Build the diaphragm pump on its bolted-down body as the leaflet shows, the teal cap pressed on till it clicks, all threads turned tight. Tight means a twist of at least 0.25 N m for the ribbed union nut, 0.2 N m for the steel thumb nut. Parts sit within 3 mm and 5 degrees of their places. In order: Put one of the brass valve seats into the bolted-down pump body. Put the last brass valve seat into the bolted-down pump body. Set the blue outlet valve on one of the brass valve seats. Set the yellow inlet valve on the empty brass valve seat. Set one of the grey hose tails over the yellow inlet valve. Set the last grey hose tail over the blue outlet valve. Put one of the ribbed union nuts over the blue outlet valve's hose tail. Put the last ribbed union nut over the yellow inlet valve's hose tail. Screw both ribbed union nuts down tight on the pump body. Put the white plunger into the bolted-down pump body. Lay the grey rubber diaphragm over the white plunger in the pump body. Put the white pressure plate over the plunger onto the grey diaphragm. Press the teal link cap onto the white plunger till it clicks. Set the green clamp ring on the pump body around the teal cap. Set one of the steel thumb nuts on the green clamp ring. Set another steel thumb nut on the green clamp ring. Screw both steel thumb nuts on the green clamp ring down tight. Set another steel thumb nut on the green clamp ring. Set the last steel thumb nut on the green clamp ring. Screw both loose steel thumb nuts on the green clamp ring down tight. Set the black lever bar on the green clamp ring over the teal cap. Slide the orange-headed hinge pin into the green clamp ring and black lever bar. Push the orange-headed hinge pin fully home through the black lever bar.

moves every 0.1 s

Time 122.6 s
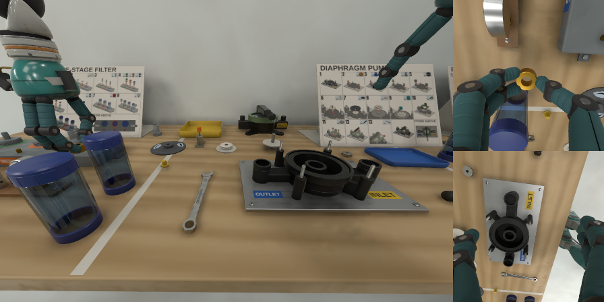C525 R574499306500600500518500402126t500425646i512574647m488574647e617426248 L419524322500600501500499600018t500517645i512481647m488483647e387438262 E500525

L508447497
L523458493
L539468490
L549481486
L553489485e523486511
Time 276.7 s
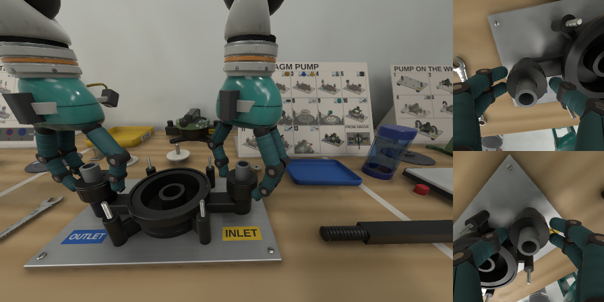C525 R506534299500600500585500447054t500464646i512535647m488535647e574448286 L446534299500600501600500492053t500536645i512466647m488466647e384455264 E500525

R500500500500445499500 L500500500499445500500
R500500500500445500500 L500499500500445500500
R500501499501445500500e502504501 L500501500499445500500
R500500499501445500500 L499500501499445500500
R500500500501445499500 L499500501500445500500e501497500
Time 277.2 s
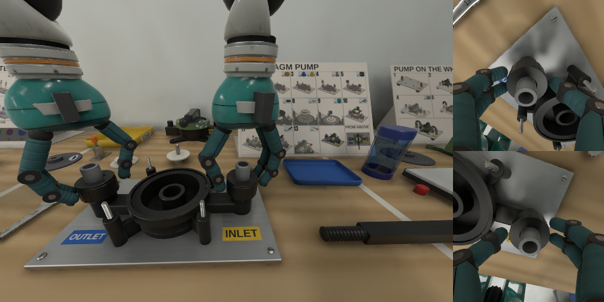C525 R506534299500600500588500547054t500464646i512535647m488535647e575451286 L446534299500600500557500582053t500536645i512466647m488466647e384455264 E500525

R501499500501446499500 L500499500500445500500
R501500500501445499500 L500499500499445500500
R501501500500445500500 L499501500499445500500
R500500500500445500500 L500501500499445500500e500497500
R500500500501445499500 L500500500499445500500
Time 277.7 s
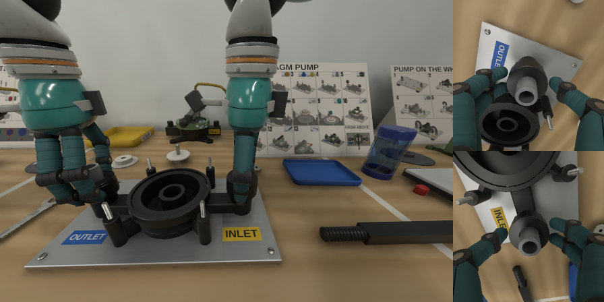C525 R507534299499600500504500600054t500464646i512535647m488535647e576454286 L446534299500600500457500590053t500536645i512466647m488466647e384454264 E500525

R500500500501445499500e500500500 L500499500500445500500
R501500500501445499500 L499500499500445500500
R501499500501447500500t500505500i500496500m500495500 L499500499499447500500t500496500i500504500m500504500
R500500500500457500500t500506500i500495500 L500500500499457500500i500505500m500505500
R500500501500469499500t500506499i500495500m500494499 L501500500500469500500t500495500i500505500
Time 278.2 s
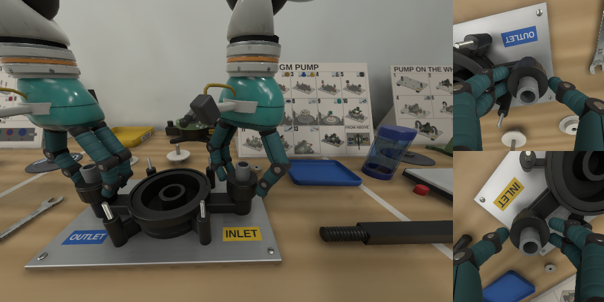C525 R507534299499600500419499559048t500467646i512533647m488532647e577455286 L446534299500600500401500515049t500533645i512468647m488468647e384454263 E500525

R500500500500484499500t500503499i500498500m500497499 L500500500500484500500t500499500i500501500m500501500e501497500
R500500500500497500500t500508498i500495499m500494499 L500500500500497500500t500495499i500503499m500503499
R500500500500511500500t500512497i500491498m500491498 L500500500500511500500t500488497i500508498m500508498
R500500500500524500500t500515496i500489498m500488498 L500501500500524500500t500482495i500513497m500512497
R499500500500538501500m500489498e499496500 L500500500500538500500t500484496
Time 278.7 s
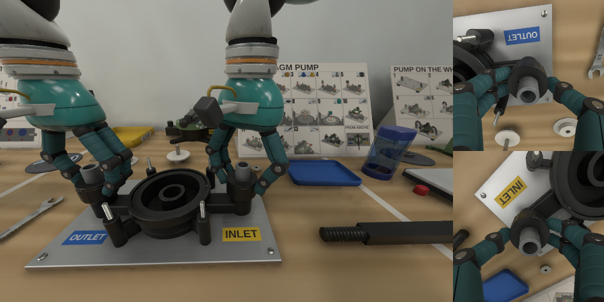C525 R507534299500600500422500562043t500470645i512530646m488530647e577455286 L446534299500600500402500519043t500530645i512471646m488471646e384454263 E500525

R499500500499549501500t500513497m500490498 L501500500500549500500t500483496i500513497m500512497
R500500500499554501500t500511497i500492498m500492498 L501500500501554500500t500485496e500499501
R500500500499555500500t500510498i500493499e498495500 L501500500501555500500t500486497i500511498m500511498
R499500500499555500500t500509498i500494499m500493499 L500500500501555500500t500487497m500510498
R499500500500555500500m500494499 L500500501500555500500i500510498m500509498
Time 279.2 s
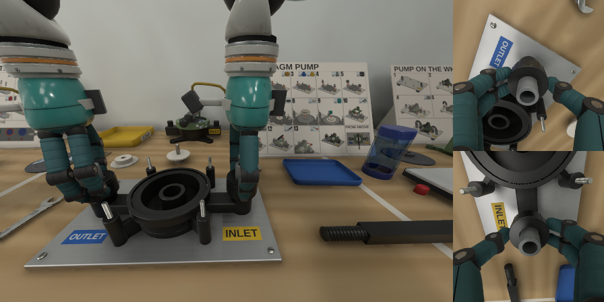C525 R507534299500600500509500600043t500470645i512529647m488529646e576453286 L446534299500600501462500592042t500530645i512471646m488472646e384454264 E500525

R500500500500555501500t500508498i500495499 L500500501500555500500t500488497m500509498
R500500500499556501500e499494499 L501500500501556500500t500489497i500509498m500508498
R500500501499556501500 L500500500501556500500t500489498m500508499
R499500501499555500500 L500500501501555500500t500490498e501498500
R500500501499555501500 L501500501501555500500
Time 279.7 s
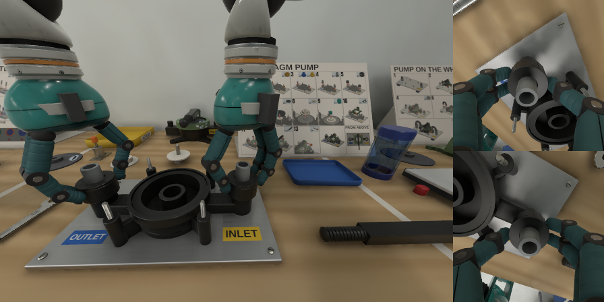C525 R506534299500600500591500541043t500469645i512530647m488529647e575451286 L446534299500600500561500579042t500530645i512471646m488471646e384455264 E500525

R500500501500555501500 L500500501501555500500
R500500501499555501500e497494500 L500500500501555500500t500491498i500508499
R500500501499556501500 L500500500501556500500m500507499
R500500501499555500500 L500500501501555500500t500492498e500499500
R500500501499555501500t500509498 L500500501500555499500i500507499
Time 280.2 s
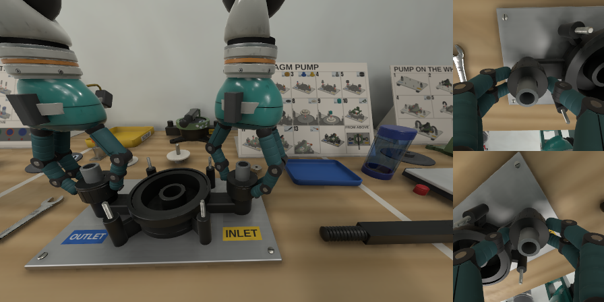C525 R506534299500600500581500442043t500469645i512530646m488529647e574448286 L446534298499600500599501487043t500530645i512470647m488471646e384455264 E500525

R500500501500555501500 L500500501500555499500m500506499
R501500500500555500500i500494499e497492499 L501500501501555500500
R501500500499555501500 L501500500501556500500t500493499e500499500
R501500500499555501500 L501500500500555499500i500506499
R501500500500555500500 L501500501500555499500
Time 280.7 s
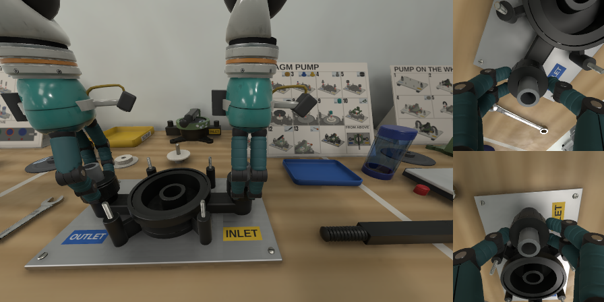C525 R507534299500600500501500400043t500470645i512530646m488529647e573445285 L446534298500600500547501412043t500531645i512471647m488471646e384456264 E500525

R500500500500555500500e495491498 L501500500501556500500e500500500
R500500500500555501500 L501500500501555500500
R501500500499554501500t500506499i500496499m500496499 L501500500500554500500t500494498i500504499m500503499
R501500500499544501500t500502500i500499500m500498500 L501500500500544500500t500498500i500501500m500501500
R500500500500531500500t500499500i500501500m500501500e496492499 L501500500500531500500t500501500i500499500m500499500e500498500
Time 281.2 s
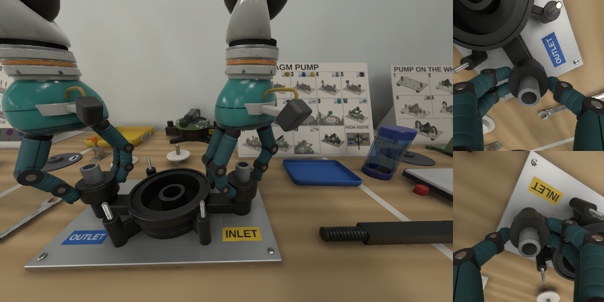C525 R507534299499600500412499452044t500469646i512530646m488530647e571441284 L446534299500600500445500417044t500532645i512471647m488471646e383457263 E500525

R500500500500516500500t500498500i500502500m500502500 L501500500500517500500t500502500i500498500m500498500
Rt500497500i500503500m500503500 Lt500503500i500496500m500496500
R501500500500501500500t500496500i500504500m500504500 Lt500504500i500495500m500496500
hold
Lt500502500m500497500
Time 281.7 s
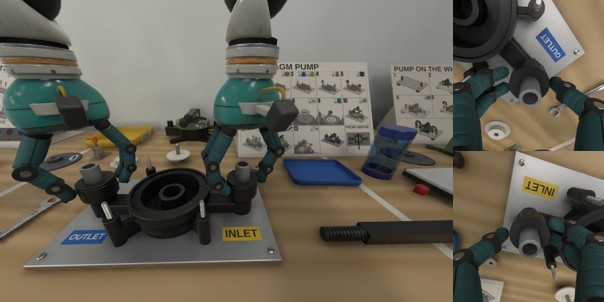C525 R507534299500600500406500466052t500465646i512534647m488534647e570439284 L446534299500600500433500426053t500537646i512466647m488467647e383456264 E500525

hold
Rm500501500 L499501499
R499500500500498500500 L499502499500497499500t500499500
R499500499500488500500 L499501499500488499500
R500500499500476499500 L500500500500477500500
R500500500500462499500 L500500500499462500500
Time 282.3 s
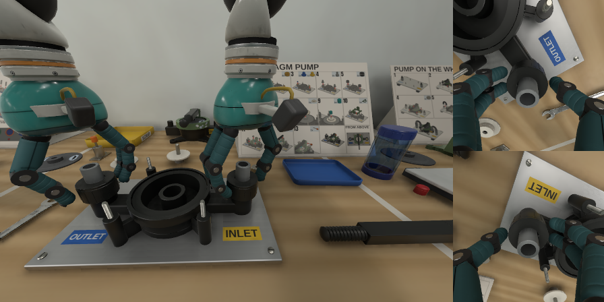C525 R507534299500600500414500449054t500464646i512534646m488535647e570440284 L446535298500600500448501415054t500536646i512465647m488466646e383456263 E500525

R499500501500451500500 L500500500499451500500
R500500501501446500500 L500500500499446500500e502497501
R500500500501446500500 L501500500499445500500
R500500500501446499500 L501499500499445500500
R499500500501445499500 L501500500499445500500
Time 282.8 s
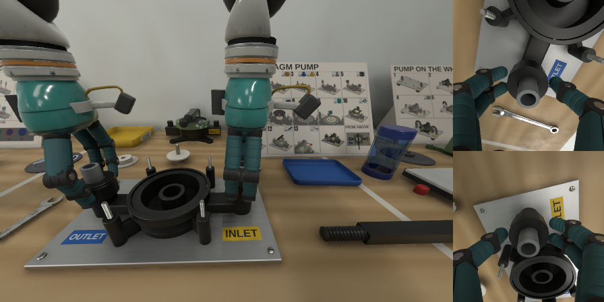C525 R507534299500600500495500400054t500464646i512534646m488535647e572445285 L446535298501600500543500410054t500536646i512465647m488465646e383456263 E500525

R499500500500444499500e501505501 L500500500499445500500e501498501
R500500500500445499500 L500500500499445501500
R500501500500445500500 L500500501500445501500
R500501499501445500500 L500500501500445500500
R500500499501445500500 L500500500499445500500e500498500
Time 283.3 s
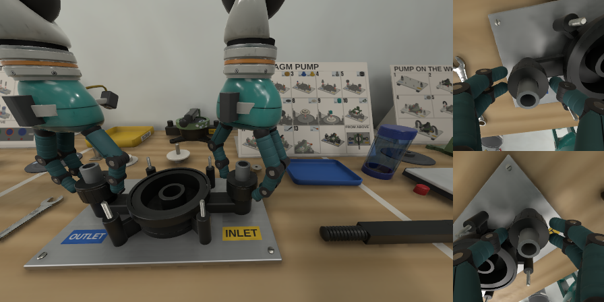C525 R506534299500600500579500438054t500464646i512534646m488535647e574449286 L446535299500600500598500482054t500536646i512465647m488465646e383456264 E500525

R499499500500446500500 L500500500499445500500
R500500500500445499500e500502500 L500500501499445500500
R500500500501445499500 L500500501499445500500
R500500499501445500500 L500500500500445500500
R500501499500445500500 L500501500499445500500e501498500
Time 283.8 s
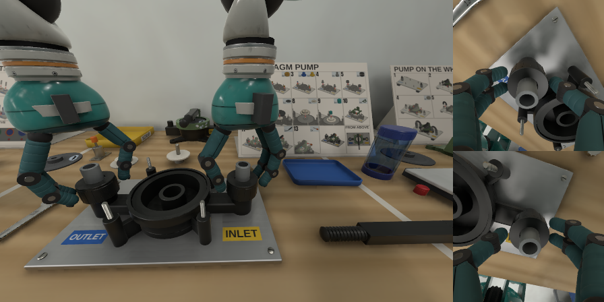C525 R506534299500600500589500546054t500464646i512534647m488535647e575451286 L446535299500600500557500582054t500536646i512465647m488465646e383456263 E500525

R501500500500445500500 L500500500499445500500
R500499500501445500500 L499499500499445501500
R500501500501445500500 L499500500499445501500
R501500500501445499500e501501501 L500500500499445500500
R501500500501445499500 L500500500499445500500e500497500
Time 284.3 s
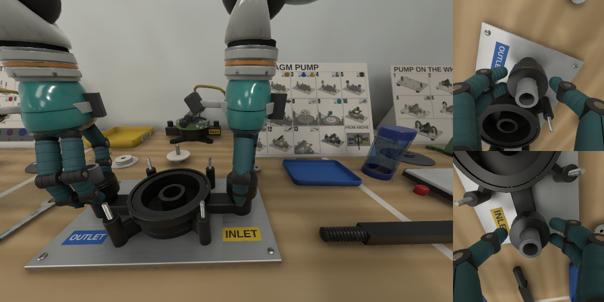C525 R507534299500600500504500600054t500464646i512534646m488535647e576453286 L446535299500600500457500590054t500536646i512465647m488465646e383455263 E500525

R500500500500445500500 L499500500500445500500
R500499500500445500500 L500499500500445500500
R501500500501447499500t500504500i500496500m500496500 L500501499499446500500t500495500i500504500m500504500
R501500501501456499500t500505500i500495500m500495500 L500500500499456500500i500505500m500505500e500498500
R500500501500469500500t500505500m500495500 L500500500499469500500t500494500i500505500
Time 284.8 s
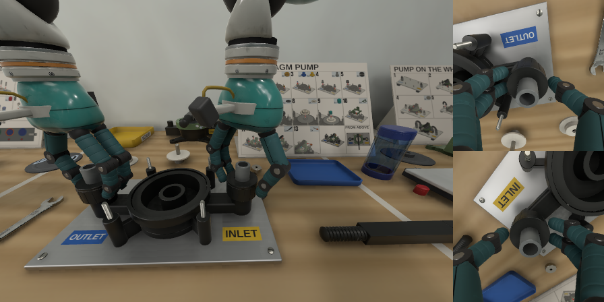C525 R507534299500600500420500560049t500466646i512532647m488532647e577455286 L446535299500600500401500515048t500533646i512468647m488468647e384454263 E500525

R500500500500484500500i500498500m500498500 L500500500500484500500t500497499i500502500m500502500
R500500500500497500500t500508498i500494499m500494499 L500500500500497500500t500492498i500506499m500505499
R500500500500511500500t500514496i500490498m500490498 L500500500500511500500t500486496i500510498m500510498
R500500500500524500500t500516495i500488497m500488497 L500500500500524500500t500483495i500513497m500513497
R500500499500538500500t500513497i500490498m500490498e498495500 L500500500501538500500t500485496i500512497m500511498
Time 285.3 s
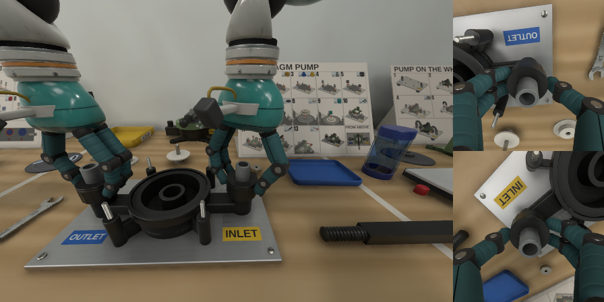C525 R507534299500600500422500562042t500470645i512529646m488529646e577456286 L446535299500600500402500518043t500530645i512470647m488470646e383455263 E500525

R499500500499549500500i500490498m500490498 L500500500501549500500
R499500500499554501500t500511497 L500500500501554500500t500487497i500511498m500510498e501498500
R500500500500556501500i500491498m500491498 L500500500501556500500t500488497i500510498m500509498
R500500500500555500500t500510498i500493499m500492499 L500500500501555500500t500489497i500509498
R499500500499555500500t500509498m500493499e497494500 L500500500501555500500m500508498
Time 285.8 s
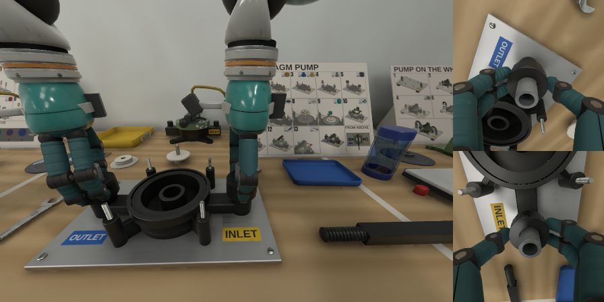C525 R507535299500600500510500600042t500470645i512529646m488529646e576454286 L446535299501600500462500592043t500530645i512470646m488471646e383455263 E500525

R500500500499555501500 L500500500501555500500t500489498
R500500500499555501500 L500500499501556500500
R500500500499556500500t500508498i500494499m500494499 L500500500501556500500e501498501
R499500500499555500500e497494500 L500500500501555500500
R500500500500555501500 L500500500501555500500i500507499m500507499
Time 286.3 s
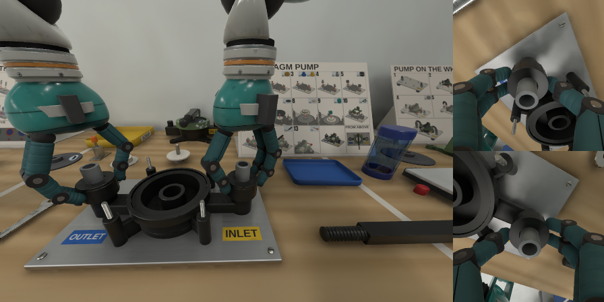C525 R506534299500600500591500541043t500470645i512529646m488529647e575451286 L446535299501600500561500579043t500531646i512471646m488471646e384455264 E500525

R500500500500555501500t500507499i500495499m500495499 L500500500501555500500t500490498m500506499
R500500500499556501500 L500500500501555500500
R500500500499555501500e497493499 L500500500501555500500e499499499
R500500500499555500500 L500500499501555499500
R500500500499556500500 L500500499501556499500i500506499
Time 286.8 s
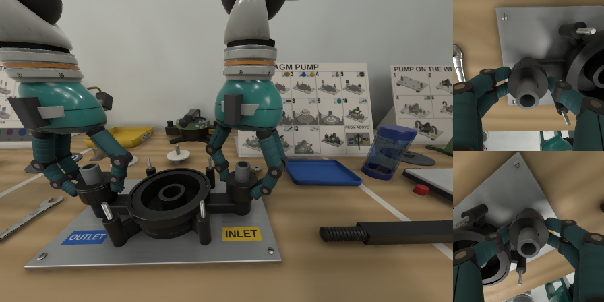C525 R506535299500600500581500442043t500469646i512529646m488529646e573448286 L446535298500600500599500487043t500531646i512470646m488471646e384456264 E500525

R500500500500555501500m500496499 L500500500501555500500t500491498
R500500500500555501500t500507498i500496499e498493499 L500500500501555500500e500498500
R500500500500555501500 L499500500501556500500
R500500500499554500500 L499500500500555499500
R500500500499555500500t500508498 L500500500500554500500
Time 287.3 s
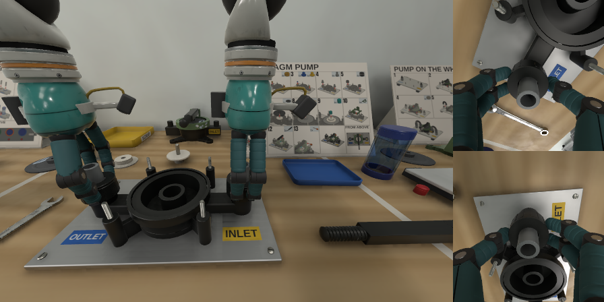C525 R507535299500600500490500400043t500469646i512529646m488529646e572445285 L446535298500600500538500407043t500531646i512470646m488471646e383456263 E500525

R500500500500555500500t500510498i500494499m500494499e496490498 L500500500501555500500e500499500
R501500500500555501500m500493499 L500500500501556500500
R500500500500554501500t500508498i500495499m500495499 L499500500500554500500t500493498i500505499m500504499
R500500500499544500500t500502500i500498500m500498500 L500500500500543500500t500498500i500502500m500501500
R500500499499531500500t500499500i500501500m500501500 L500500500500531500500t500501500i500499500m500499500
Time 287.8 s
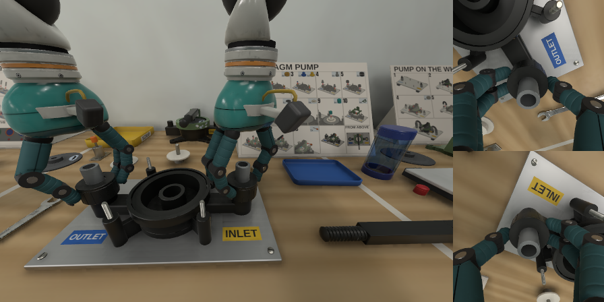C525 R507535299500600500412500452043t500469645i512529646m488529646e570442284 L446535298500600500445500416044t500531646i512470647m488470646e383457263 E500525

R500500500500516500500t500497500i500502500m500502500 L500500500500517500500t500502500i500498500m500498500
Rt500497500i500504500m500504500 Lt500503500i500497500m500497500
R500500500500501500500t500496500i500504500m500504500 Lt500504500i500496500m500496500
Lt500504500i500497500m500497500
hold
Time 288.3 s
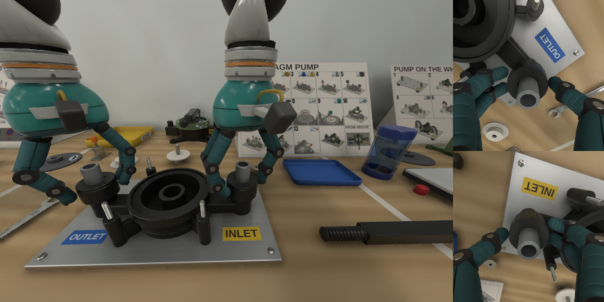C525 R507535299500600500406500466052t500464646i512533646m488534647e570441284 L446535298500600500433500426053t500536646i512466647m488466646e383457263 E500525

Lt500501500
Ri500501500m500501500 L500499500
R501500500501498500500 L500499500500498500500
R501500500501488500500 L501499500500489500500e500496500
R500500501500475500500 L501499500500477500500
R500500501500461500500e502503501 L500500500500462500500
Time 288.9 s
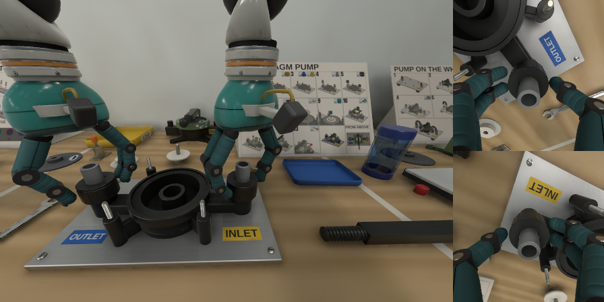C525 R507535299500600500414500448054t500464646i512534646m488534646e571442285 L446535298500600500447500415054t500536646i512465647m488466646e383456264 E500525

R500500500501449499500 L500500500500451500500
R500500499501444499500 L500500500499446500500
R499500500500443499500 L500500500499445500500e501498500
R500500501500443499500 L501500500499445500500
R499500500501443500500 L501500500500445500500
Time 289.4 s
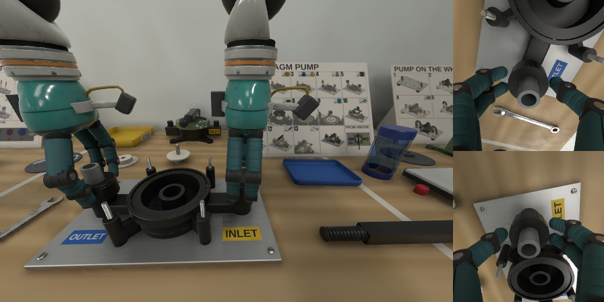C525 R507534299500600500500500400054t500464646i512534646m488534646e572445285 L446535298500600500542500409054t500536646i512465647m488466646e383456264 E500525

R500501499501443500500 L500501500499445500500
R500500500501443499500 L500500500499446500500e501497500
R499500500501443499500 L500500500500446500500
R499499500501443499500 L501500501500446500500
R500501499500443499500 L500501501499445500500
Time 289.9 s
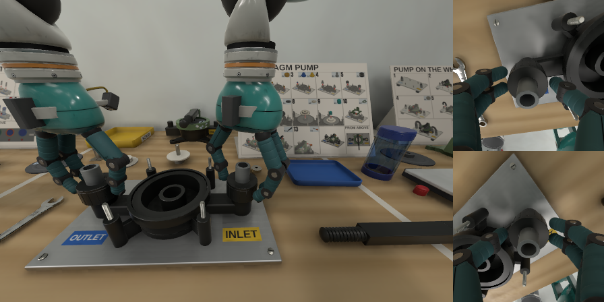C525 R507535299500600501588500453054t500464646i512534646m488534646e574449286 L446535299500600500600500490054t500536646i512465647m488466646e384456264 E500525

R500500500500443499500e502503501 L500500501499445500500e500498501
R501500500501443499500 L500499500499445500500
R500500499501443500500 L500499500499445500500
R500499499500443500500 L499499500500446500500
R500500500500443499500e501503500 L499500500500445500500e500498500
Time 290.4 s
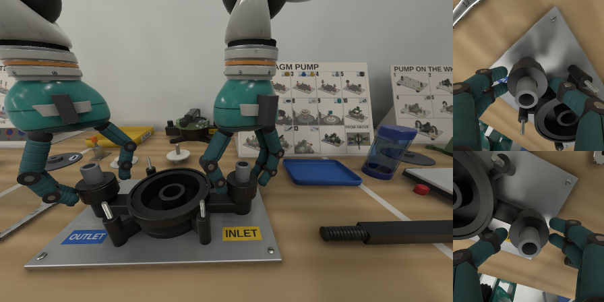C525 R506534299500600500582500557054t500464646i512534646m488534646e575452286 L446535299500600500558500581054t500536646i512465647m488466646e383456264 E500525

R501500500501443499500 L500501500499445500500
R501500500501443499500 L500500501499445500500
R501500500501443500500 L500500500499445500500e501498500
R500500500500443500500 L500500500499445500500
R500500500500443499500 L500500500499445500500
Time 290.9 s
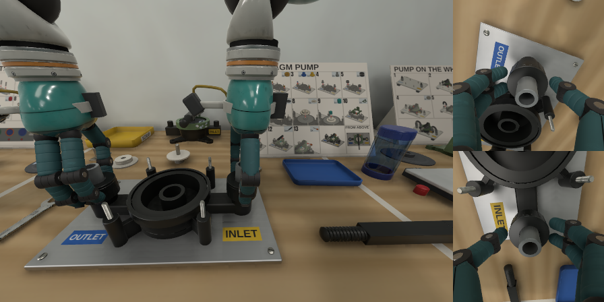C525 R507535299500600500488500599054t500464646i512534646m488534646e577454286 L446535299500600500459500591054t500536646i512465647m488466646e384455264 E500525

R500501500501445499500t500504500i500496500m500496500e500502501 L499501499499447500500t500495500i500504500m500504500
R500500500501455500500t500505500i500495500m500495500 L499500500500457500500i500505500m500505500
R501500500500467500500t500505500 L500500500500469500500t500495500i500505500
R500500500500483499500t500502500i500499500m500499500 L500499500500484500500t500497499i500502500m500501500
R500500500500497499500t500506498i500496499m500496499 L500500500500498500500t500492498i500506499m500505499
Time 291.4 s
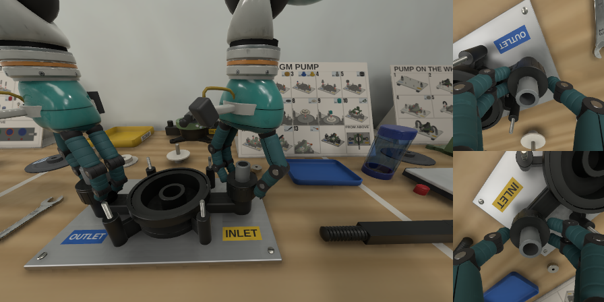C525 R507534299500600500426500567046t500468646i512531646m488531647e577455286 L446535299500600501410500544046t500532646i512469647m488470646e383455263 E500525

R500500500500511500500t500513496i500490498m500491498 L500500500500511500500t500486496i500510498m500510498e502497501
R500500500500524501500t500517495i500487497m500487497 L500500500500523500500t500483495i500513497m500513497
R500500500500539501500t500515496 L501500500500537500500t500485496i500512497m500511498
R500500500499550501500t500515496i500487497m500487497e498495500 L501500500500547500500t500486497
R500500500499555500500t500514497i500488498m500489498 L500500500501551500500t500487497i500510498m500509498
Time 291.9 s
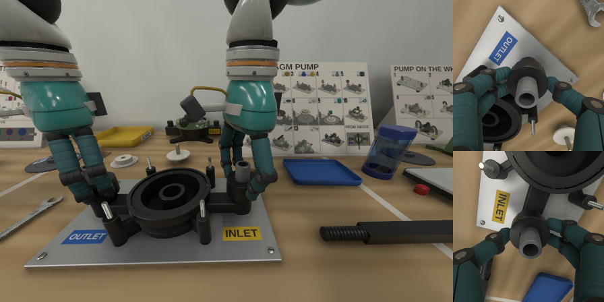C525 R507535299500600500472500596042t500471645i512529646m488529646e576454286 L446535299500600500444500583042t500530645i512471646m488471646e384455264 E500525

R500500500499556500500t500513497i500489498 L500500500501553500500t500488497i500509498e500498500
R500500500500556501500t500512497i500491498m500491498 L500500500501553500500t500490498m500508499
R500500500500556501500t500511497 L500500500501553500500i500508499m500507499
R500500500499556501500t500510498i500492499m500493499e498495499 L500500500501553500500t500491498i500507499
R500500500499556501500i500493499 L500500500501553500500m500506499
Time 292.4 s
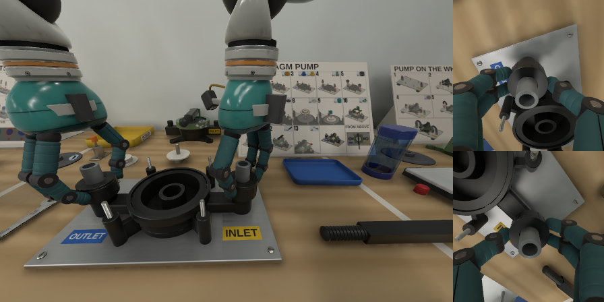C525 R507535299500600501570500571042t500470645i512529646m488529646e576452286 L446535299500600500541500591043t500530645i512471647m488471646e384455264 E500525

R500500501499556500500t500510498 L500500500501553500500t500492498i500506499
R500500501499556500500t500510498i500494499m500494499 L500500500501552500500e501499500
R500500501500556501500t500509498m500495499 L500500500501553500500m500505499
R500500500500556501500i500495499e498493499 L500500500501553500500
R500500501499556501500t500508498 L500500500501553500500
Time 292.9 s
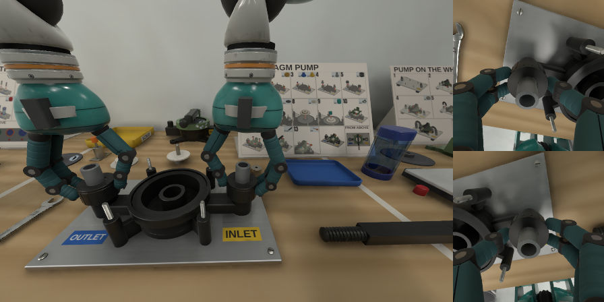C525 R506535299500600501596500473043t500469646i512529646m488529646e574450286 L446535299500600500599500515043t500530645i512470647m488471646e384456264 E500525

R500500501499556501500i500496499m500496499 L500500500501553499500
R501500501500556501500 L500500500501553499500e499498499
R501500500500555501500e498492499 L500500500501552500500
R501500500500544501500 L500500500500542500500
R501500500500531500500t500510498i500494499m500494499 L500500500500530500500
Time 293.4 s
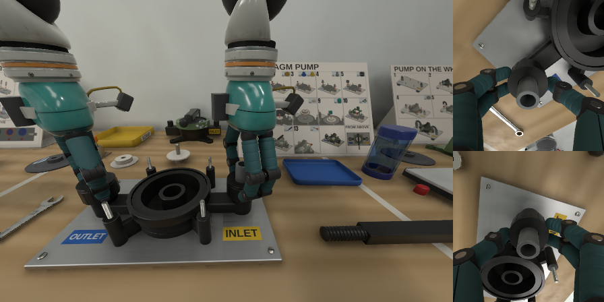C525 R507535299500600501531501405043t500469645i512529646m488529646e573446285 L446535298500600500571500429043t500530645i512470647m488471646e384456264 E500525

R501500500499517500500 L501500500500516500500
R501500500500506500500i500493499m500493499
hold
hold
R501500500499508500500t500512497m500492499 L501500501500509499500t500489497i500508498m500508498
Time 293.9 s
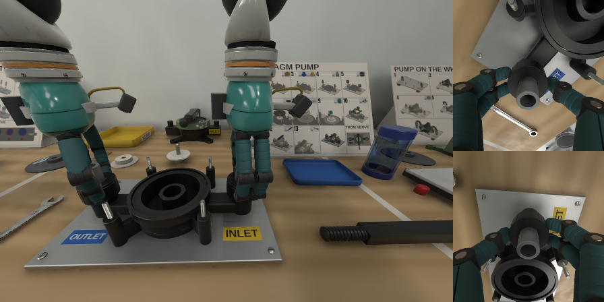C525 R507535299500600501515501401042t500469646i512529646m488529646e573446285 L446535298500600500560500420043t500530645i512470647m488471646e384456264 E500525

R501500501499517500500t500518494i500487497m500487497 L501500501500518499500t500482495i500513497m500513497
R501501501500520500500t500522493i500485496m500485496 L501500501500520500500t500479494i500516496m500515496
R501500500500520501500i500484496m500484496 L501500501500520500500t500479493m500515496
R501500500500520501500 L501499501500520500500t500479493i500516496m500516496
R501500500500520500500e498494499 L501499501500520499500
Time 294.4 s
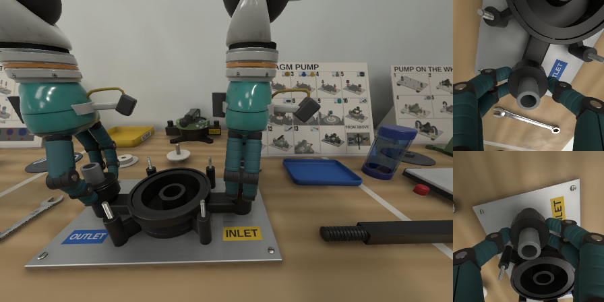C525 R507535299499600500480500402041t500471645i512529646m488529646e573446285 L446535298500600500529500404041t500530645i512471646m488472646e383456264 E500525

R501500500500520500500 L501500501500521499500
R501500500500520500500 L501499501501521500500
R501500500500520500500 L501499501501521500500e501497500
R501500500500519500500 L501499501500520500500
R500500500500493500500 L500500500500492500500
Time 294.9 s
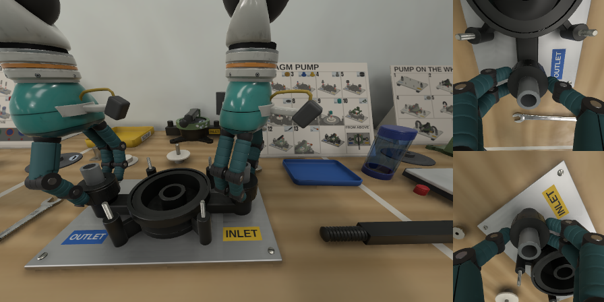C525 R507535299500600500447500415041t500471645i512529646m488529646e572444285 L446535298500600500492500400041t500530645i512471646m488472646e383456263 E500525

R500500500500485500500
hold
hold
hold
R501500500500504500500 L500500500500504500500
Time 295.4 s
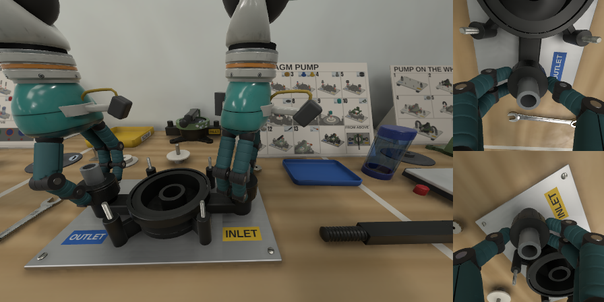C525 R507535299500600500457499410041t500471645i512529646m488529646e572445285 L446535298501600500505500400041t500530645i512472646m488472646e383456263 E500525

R501500500500508500500 L500500500500508500500
R500500500500509500500 L500500500500509500500
R500500500500509500500 L500500500500509500500
R500500500500506500500 L501500500500506500500
hold
